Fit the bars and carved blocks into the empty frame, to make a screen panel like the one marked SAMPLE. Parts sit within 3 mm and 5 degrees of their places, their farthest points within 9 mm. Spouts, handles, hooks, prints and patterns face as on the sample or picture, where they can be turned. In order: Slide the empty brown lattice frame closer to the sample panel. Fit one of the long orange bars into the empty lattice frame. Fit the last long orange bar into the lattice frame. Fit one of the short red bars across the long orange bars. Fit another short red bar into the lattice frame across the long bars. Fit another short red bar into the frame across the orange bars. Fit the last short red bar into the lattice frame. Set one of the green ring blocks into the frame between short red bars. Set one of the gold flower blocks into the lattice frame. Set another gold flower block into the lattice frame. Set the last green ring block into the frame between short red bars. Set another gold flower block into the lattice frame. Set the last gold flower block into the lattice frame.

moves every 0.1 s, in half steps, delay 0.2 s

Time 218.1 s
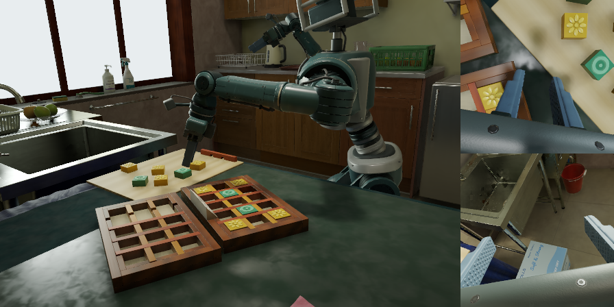C518 R523513674414551509517511598110e614535703 L468579480468595502512502599032e552536442

L530500603501528497500
L529502601501528497500
L529500601502528499500
L530500603502528499500
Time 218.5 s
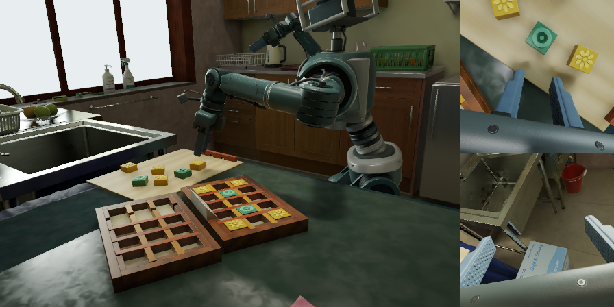C518 R523513674414551509517511598110e614535703 L475580502470595509533501594032e544537444

L530500603501528497500
L529502601499528498500
L530504599499528498500e427508542
L527514587501524497500
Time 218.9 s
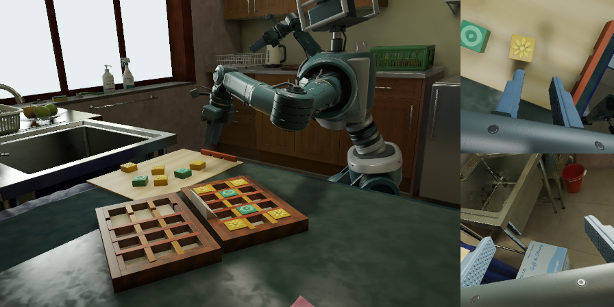C518 R523513674414551509517511598110e614535703 L483580527474595516554501584032e527541451

L522524574502520499500
L513532545502512499500
L505532520500506500500
L500520504
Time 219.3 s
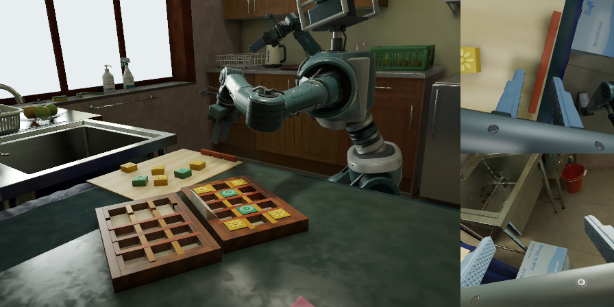C518 R523513674414551509517511598110e614535703 L488584543478596519566500575032e516543459

hold
hold
L500500500
L498502501500500500492
L494512505
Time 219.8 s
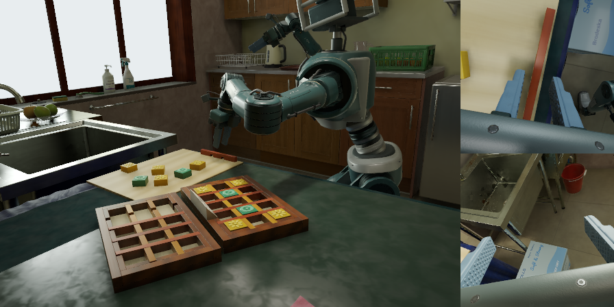C518 R523513674414551509517511598110e614535703 L488587543478596519567500574032e516544460

L487522511
L490530511
L495532507
L496530502
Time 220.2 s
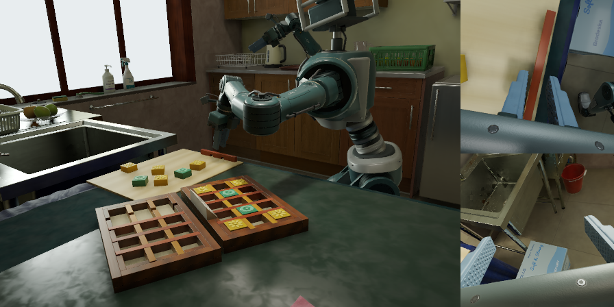C518 R523513674414551509517511598110e614535703 L486589544478596519567500574024e515545461

L498526501
L500516500
hold
hold
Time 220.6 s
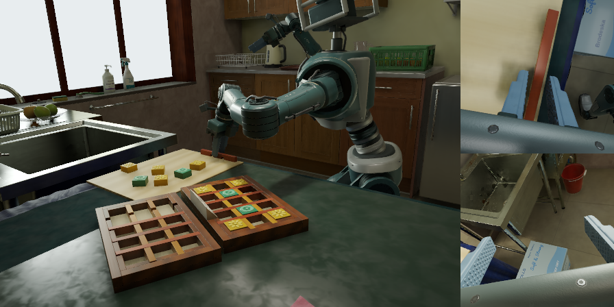C518 R523513674414551509517511598110e614535703 L485596545478596519567500574024e515548461

L500500500500500500476
hold
hold
hold
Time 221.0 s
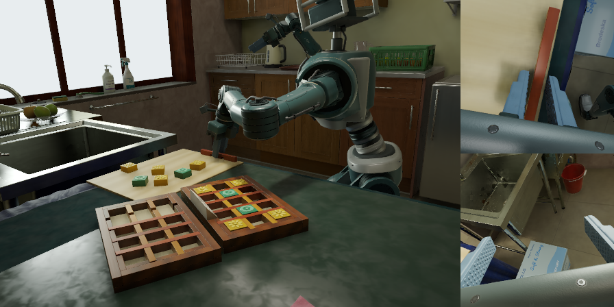C518 R523513674414551509517511598110e614535703 L485596545478596519567500574013e515548461

hold
hold
L500482500
L500462500
L500440500
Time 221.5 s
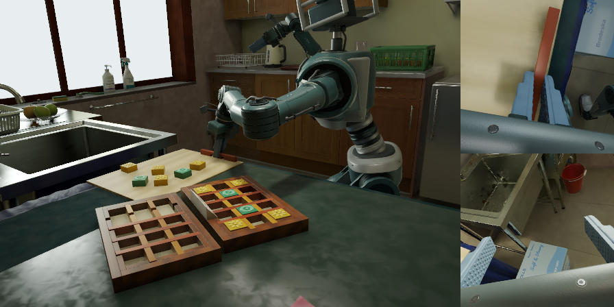C518 R523513674414551509517511598110e614535703 L485596545478596519567500574011e515548461

L500426496502498499500e497470499
L491430471502490499500
L479446443499482498500
L472472418499476498500
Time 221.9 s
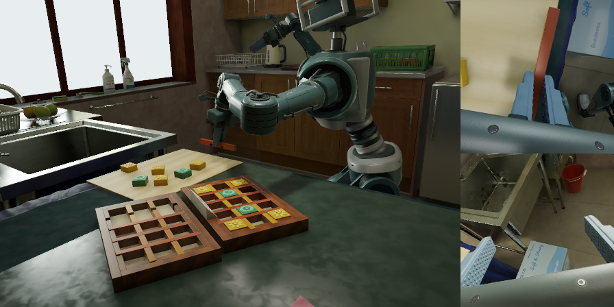C518 R523513674414551509517511598110e614535703 L485584545478596520566500575011e514544462

L466492403500472500500
L466500397500470500500
L466500397499470498500
L465500399499470498500
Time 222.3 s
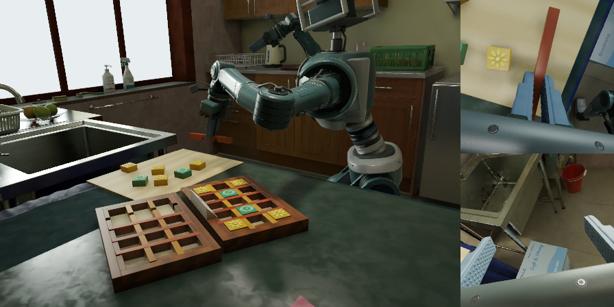C518 R523513674414551509517511598110e614535703 L478577526475596515550499586011e528540451

L465500399497470499500
L465500399498470501500
L466500398500470500500
L466500398499470498500
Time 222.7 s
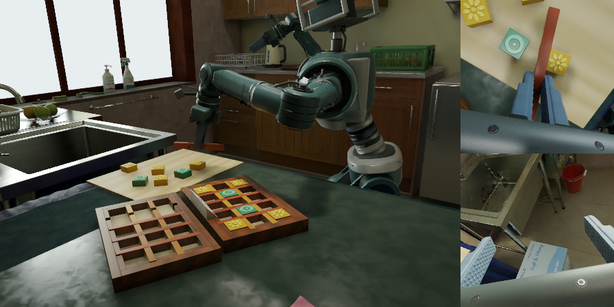C518 R523513674414551509517511598110e614535703 L471577507474596510532499595011e536539447

L466500398499470498500
L466500398499470498500
L466500398498470501500
L466500398498470501500
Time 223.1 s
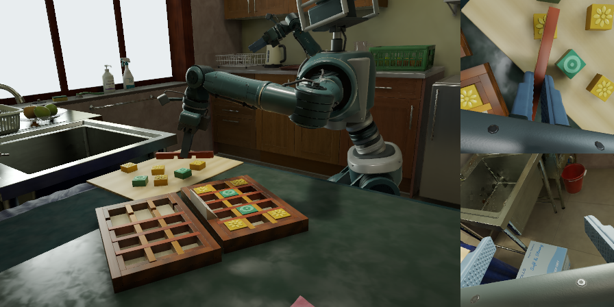C518 R523513674414551509517511598110e614535703 L463577485473596504510499599011e542538445

L466500398500470500500
L466500401499470498500
L466500401499470498500
L468504402497472499500
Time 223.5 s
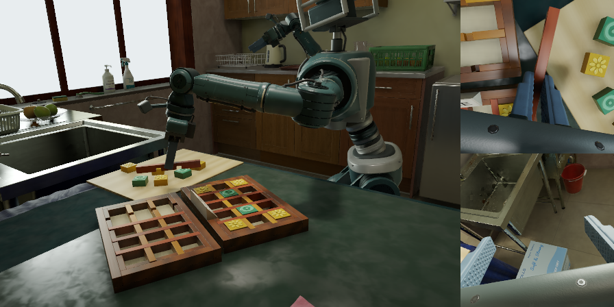C518 R523513674414551509517511598110e614535703 L456577463474596498487499599011e542538444

L469508408498472501500
L474526428498478501500
L482542449498484501500
L490546474
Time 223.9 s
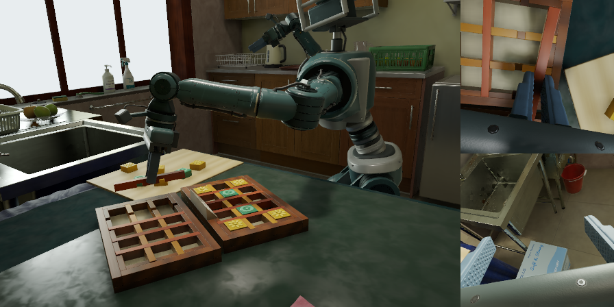C518 R523513674414551509517511598110e614535703 L448578441476597492466500594011e536539447

L496538491500498500500
L498520501
hold
L500500500
